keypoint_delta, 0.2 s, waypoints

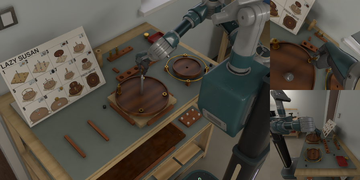R 33 950 1088, -1 100 2, -58 -2 82, 1, tips 15 35 125, 16 58 126, 6 45 63, -10 43 56, -22 42 51. Base. Camera 1066, 0 70 71, 100 0 0

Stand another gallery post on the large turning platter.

R500501501498501503503501496t501514496i502486495m500499500r500500500l500500500
